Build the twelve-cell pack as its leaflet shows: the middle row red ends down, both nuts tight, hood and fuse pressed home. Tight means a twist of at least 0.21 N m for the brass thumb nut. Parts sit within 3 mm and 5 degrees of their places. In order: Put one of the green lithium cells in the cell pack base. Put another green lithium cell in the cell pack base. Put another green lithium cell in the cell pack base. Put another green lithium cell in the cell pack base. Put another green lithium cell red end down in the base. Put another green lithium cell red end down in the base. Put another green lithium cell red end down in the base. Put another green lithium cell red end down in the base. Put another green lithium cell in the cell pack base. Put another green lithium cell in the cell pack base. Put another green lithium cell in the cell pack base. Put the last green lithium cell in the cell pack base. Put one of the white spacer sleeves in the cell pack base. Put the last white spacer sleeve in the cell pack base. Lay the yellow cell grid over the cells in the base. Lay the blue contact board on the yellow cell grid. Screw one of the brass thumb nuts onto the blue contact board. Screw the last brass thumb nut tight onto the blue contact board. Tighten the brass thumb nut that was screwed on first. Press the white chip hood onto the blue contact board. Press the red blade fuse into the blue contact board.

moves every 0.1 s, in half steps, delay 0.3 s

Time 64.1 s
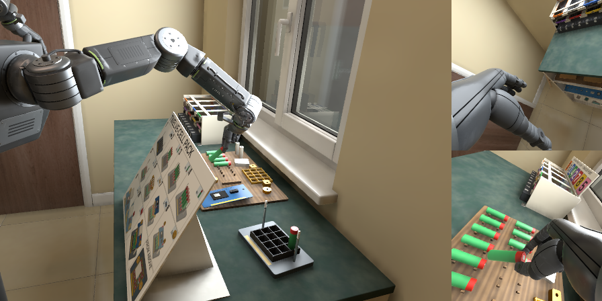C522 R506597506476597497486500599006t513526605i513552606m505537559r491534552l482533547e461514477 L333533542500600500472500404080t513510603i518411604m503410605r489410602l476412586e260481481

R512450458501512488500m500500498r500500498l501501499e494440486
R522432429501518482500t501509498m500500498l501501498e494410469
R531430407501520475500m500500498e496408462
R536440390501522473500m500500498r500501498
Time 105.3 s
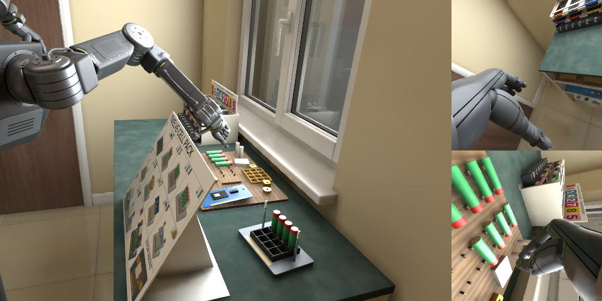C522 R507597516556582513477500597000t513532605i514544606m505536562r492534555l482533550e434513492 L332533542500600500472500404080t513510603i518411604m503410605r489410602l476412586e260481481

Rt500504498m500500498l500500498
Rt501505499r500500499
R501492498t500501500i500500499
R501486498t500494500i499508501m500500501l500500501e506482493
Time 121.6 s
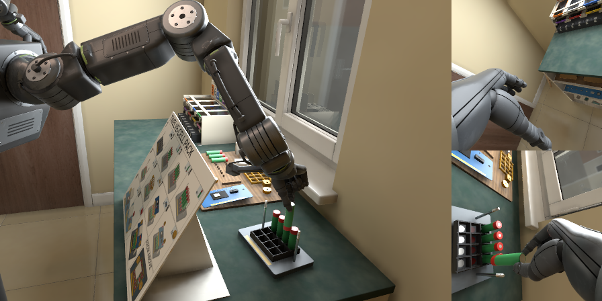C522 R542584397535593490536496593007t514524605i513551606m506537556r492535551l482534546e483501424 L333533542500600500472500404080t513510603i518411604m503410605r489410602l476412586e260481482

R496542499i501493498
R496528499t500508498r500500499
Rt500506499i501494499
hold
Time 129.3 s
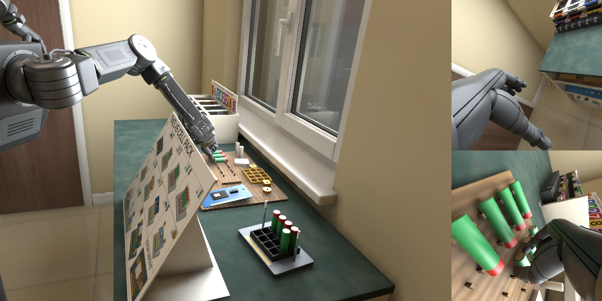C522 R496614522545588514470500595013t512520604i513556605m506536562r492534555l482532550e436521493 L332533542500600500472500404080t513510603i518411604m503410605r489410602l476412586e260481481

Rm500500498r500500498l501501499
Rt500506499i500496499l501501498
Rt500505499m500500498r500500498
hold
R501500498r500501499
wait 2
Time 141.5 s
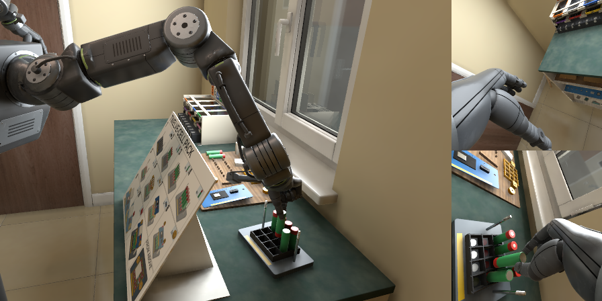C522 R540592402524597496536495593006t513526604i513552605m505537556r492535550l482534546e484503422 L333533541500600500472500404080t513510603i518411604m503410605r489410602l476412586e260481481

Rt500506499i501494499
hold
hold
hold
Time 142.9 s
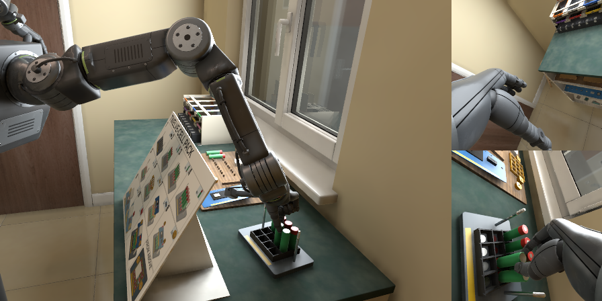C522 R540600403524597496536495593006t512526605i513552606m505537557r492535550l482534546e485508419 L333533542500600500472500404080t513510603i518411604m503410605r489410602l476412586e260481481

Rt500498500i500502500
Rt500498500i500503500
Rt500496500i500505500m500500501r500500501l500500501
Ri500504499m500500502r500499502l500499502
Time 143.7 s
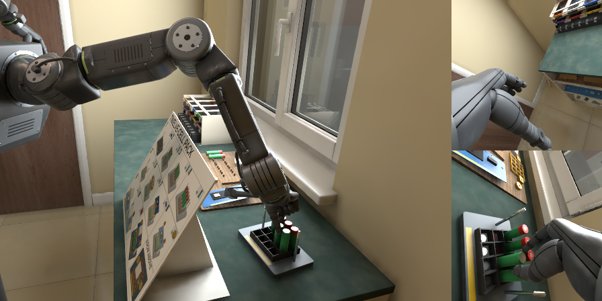C522 R539600402524597496536495593014t512520605i513558606m505537559r492535552l482533547e485508419 L333533542500600500472500404080t513510603i518411604m503410605r489410602l476412586e260481481

R493430509m500501501l500500501
R484416533501496498500m500501501l500500501
R472424563499492498500
R462450595499488496500
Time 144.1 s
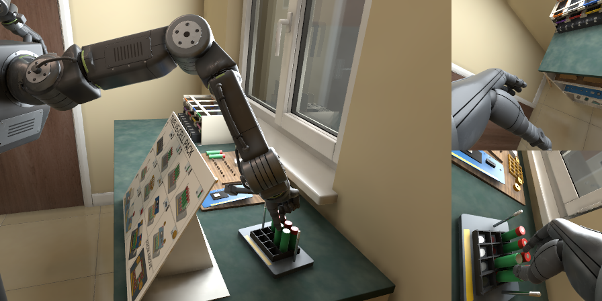C522 R539597403524597496536495593014t513521604i513559605m505536561r492534555l482533549e485506419 L333533542500600500472500404080t513510603i518411604m503410605r489410602l476412586e260481482

R454474618497484495500
R448492631497482495500
R447502635497480495500e464456562
R447508637497478495500e465464557
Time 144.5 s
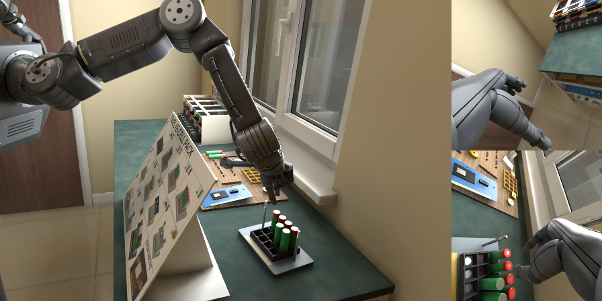C522 R536586413527596496532495595014t513521604i512559605m505537562r492534555l482533550e481496427 L333533542500600500472500404080t513510603i518411604m503410605r489410602l476412586e260481481

R447512635497478495500
R447516635498476493500
R447518635498476493500
R449520635498476493500e466502576
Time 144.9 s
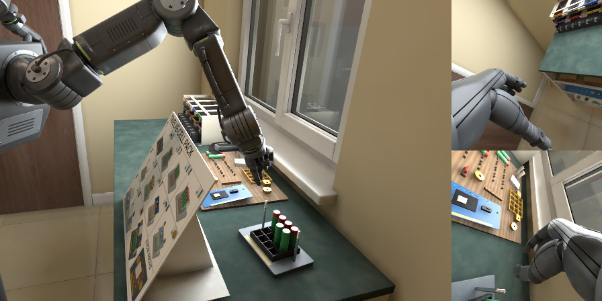C522 R528586435530595497522496598014t513521604i512559605m505537562r492534555l482533550e475489438 L333533542500600500472500404080t513510603i518411604m503410605r489410602l476412586e260481481

R449520635498476493500e458520604
R449522635498476491500e446536624
R447524635500476492500e436546629
R446526632500476492500e423558632
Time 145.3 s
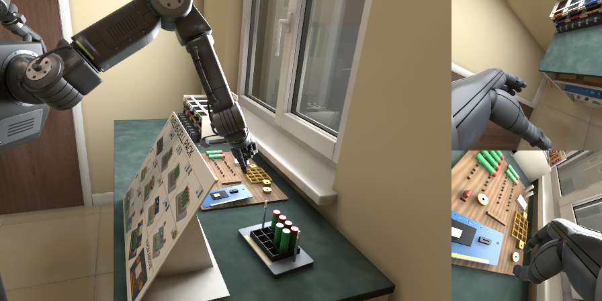C522 R521589454534594499511497599014t513521604i512559605m505537562r492534555l482533550e470487448 L333533542500600500472500404080t513510603i518411604m503410605r489410602l476412586e260481481

R444524632500474492500e416562622
R444524632500474492500e411560608
R444524632500474492500e403570599
R444524632500476492500e397580591
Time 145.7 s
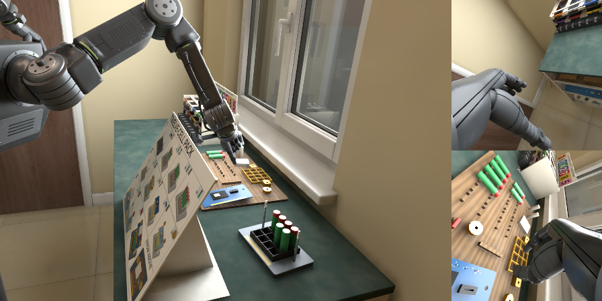C522 R513593478539592503496498600014t513521604i512559605m505537562r492534555l482533550e460493468 L333533542500600500472500404080t513510603i518411604m503410605r489410602l476412586e260481481

R444526632500476492500e402570574
R444528630500476492500e426546548
R446530624502478492500e456526525
R451534615502482494500e478516512
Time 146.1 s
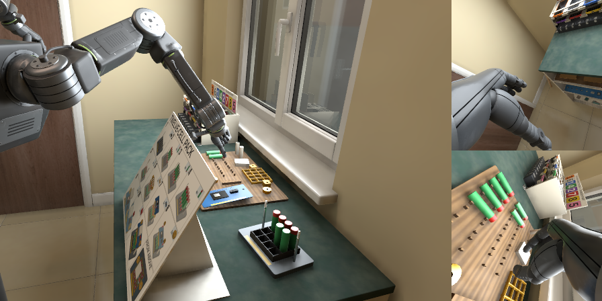C522 R504597500542590508482499598014t513521604i512559605m505537562r492534555l482533550e445503485 L333533542500600500472500404080t513510603i518411604m503410605r489410602l476412586e260481481

R458538603501488496500e494516507
R467542588e500524506
R475538566
R485526539
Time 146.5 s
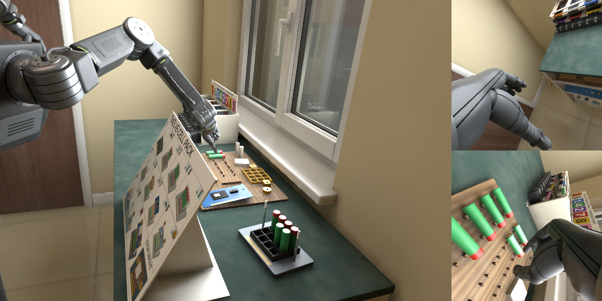C522 R496602520544589513471500596014t513521604i512559605m505537562r492534555l482533550e435509491 L332533542500600500472500404080t513510603i518411604m503410605r489410602l476412586e260481481

hold
hold
hold
hold
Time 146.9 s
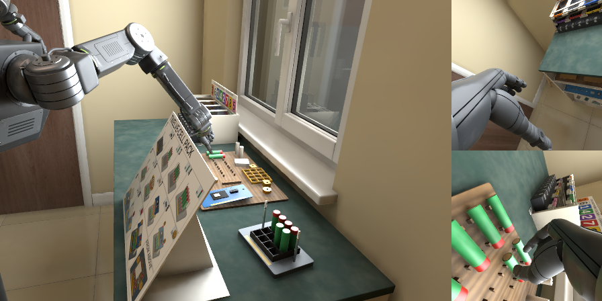C522 R492608530544589514469501595014t513521604i512559605m505537562r492534555l482533550e434513492 L333533542500600500472500404080t513510603i518411604m503410605r489410602l476412586e260481481

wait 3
R503498497
hold
R502500499
hold
R501500498
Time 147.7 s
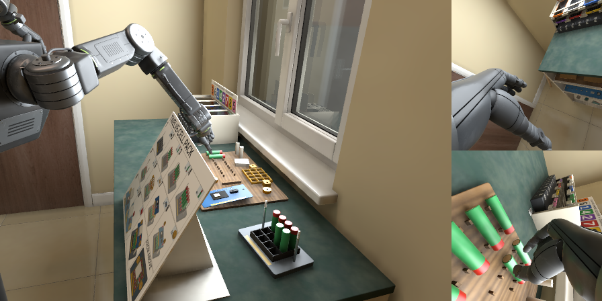C522 R492608531544588514469500595014t513521604i512559605m505537562r492534555l482533550e434513492 L332533542500600500472500404080t513510603i518411604m503410605r489410602l476412586e260481481

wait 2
R501512496
R503526497
R503534497
R502534499
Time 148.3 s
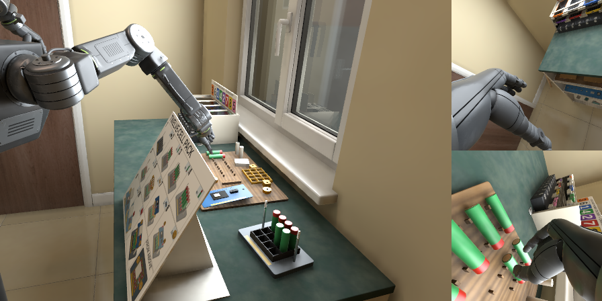C522 R492608531544588514469500595014t513521604i512559605m505537562r492534555l482533550e435514492 L332533542500600500472500404080t513510603i518411604m503410605r489410602l476412586e260481481

R501524496
hold
hold
hold
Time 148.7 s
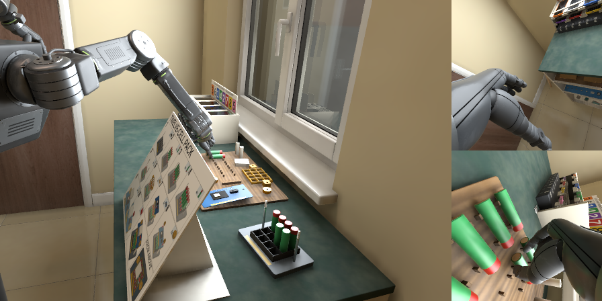C522 R493614531544588514469500595014t513521604i512558605m505537562r492534555l482533550e435518493 L333533542500600500472500404080t513510603i518411604m503410605r489410602l476412586e260481481

hold
Rt500503500i501496500
hold
Rt500503500i500496500
Rt500501500i500499500
Rt500503499i500497499m500500499r500500499l500500499
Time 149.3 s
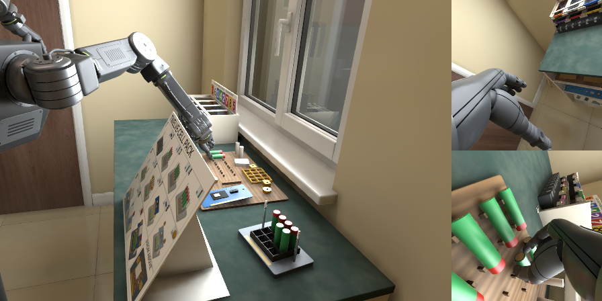C522 R493615530544588514469500595013t513521604i513557605m505537562r492534555l482533550e436519493 L332533542500600500472500404080t513510603i518411604m503410605r489410602l476412586e260481481

Rm500500497r500500498l500501498
Rt500504499i500496499
Rm500500498r500500498l501501498
hold
Rm500500499r500501498
hold
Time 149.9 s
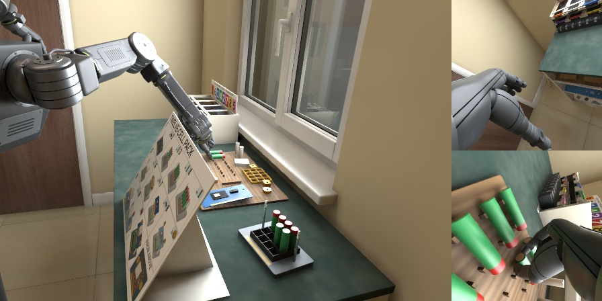C522 R493615530544588514469500595010t513523604i513554605m505537559r492534554l482533548e436519493 L332533542500600500472500404080t513510603i518411604m503410605r489410602l476412586e260481481

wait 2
R501498498
R502496499
R502494501
R504488499
R504482499
R508474500
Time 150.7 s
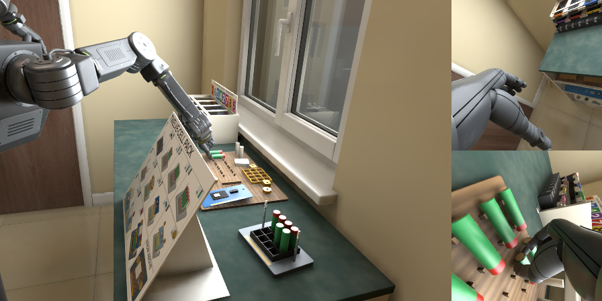C522 R493614530544588514469500595009t513524604i513553605m506537558r492535552l483534547e436519493 L332533542500600500472500404080t513510603i518411604m503410605r489410602l476412586e260481481

R512468503t500502500
R517464505
R522464504e498492499
R526466505i500498500e500498500
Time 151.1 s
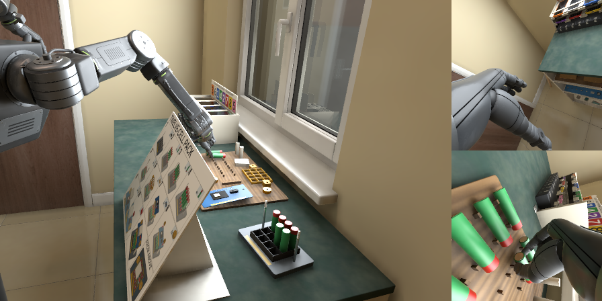C522 R494612531544588514469500595008t513524604i513552605m506537558r492535552l483534547e435517493 L333533542500600500472500404080t513510603i518411604m503410605r489410602l476412586e260481481

R527470508e502504501
R531474509t500502500e504506499
R531476509i501497499e504514501
R522472504t499502500
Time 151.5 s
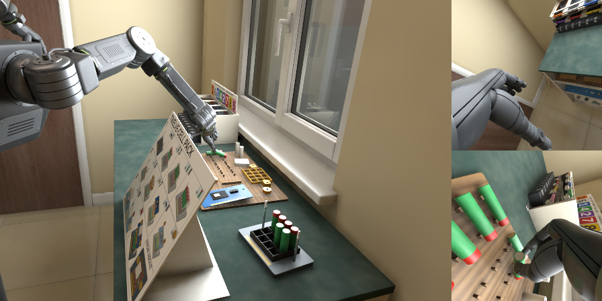C522 R497607532544588514469500595007t513525604i513552605m506537558r492535552l483534547e435515493 L332533542500600500472500404080t513510603i518411604m503410605r489410602l476412586e260481481

R512466501i500498500
R504460499t499502500i499499501m500500504r500499504l500499503e497478497
R501462498t500503501i500499501e500470494
R501472498i500497501e504474493
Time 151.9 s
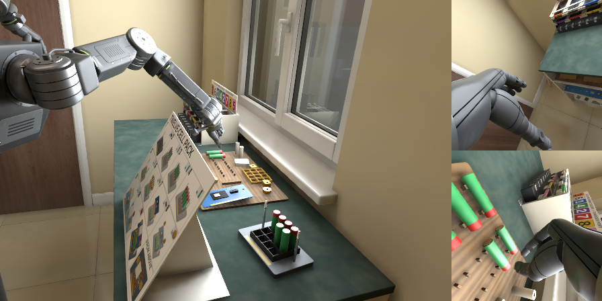C522 R501603533544589514469500595004t513527604i514550604m506537558r492535552l483534547e436516493 L333533542500600500472500404080t513510603i518411604m503410605r489410602l476412586e260481481

Rt500504500i500495500l500500501
R501494498t500505500i501494500
Rt500505500i501495499
Rt500505500
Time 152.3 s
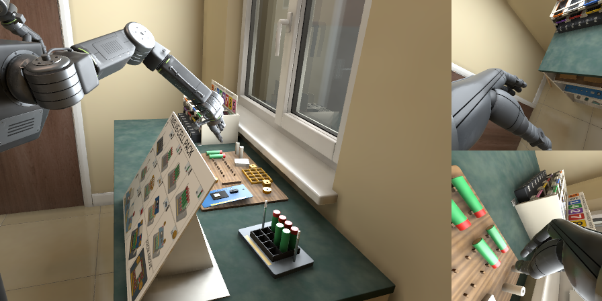C522 R502597533544588514469500595001t513529605i513548606m506537562r492534555l482533550e436512492 L332533542500600500472500404080t513510603i518411604m503410605r489410602l476412586e260481481

R497502497t500503500i500499500
R485516494t500498500i499504501
R472532490t500490500i499510500e498504501
R460546487t500487499i499513499e499506502
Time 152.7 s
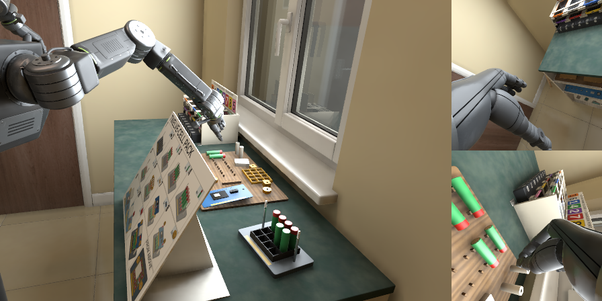C522 R502597533544588514469500595000t513533605i514544606m506537562r492534556l482533550e436511492 L333533542500600500472500404080t513510603i518411604m503410605r489410602l476412586e260481481

R456550486e499506502
R461548485e501510502
R470540489e501512502
R481526493
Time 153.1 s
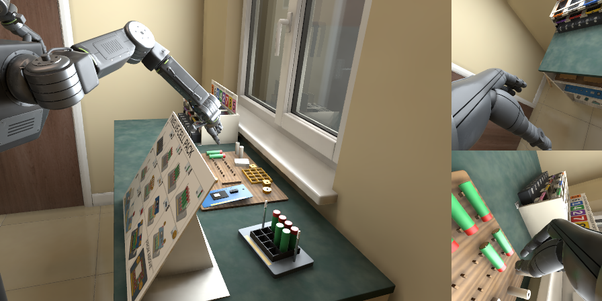C522 R499601532545588514469500595005t513526605i513552606m506537562r492534556l482533550e435512492 L332533542500600500472500404080t513510603i518411604m503410605r489410602l476412586e260481481

hold
hold
hold
hold
